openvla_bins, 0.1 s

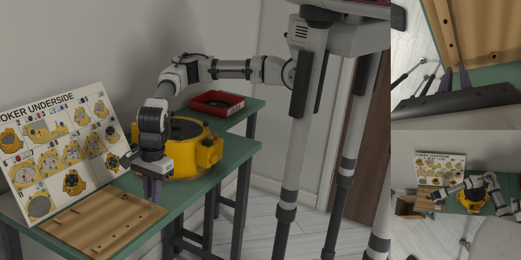R -118 179 1142, -4 91 40, -84 -25 49, 17. Base. Camera 1447, 4 -91 -41

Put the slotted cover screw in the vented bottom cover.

128 133 130 128 128 128 39 128 128 128
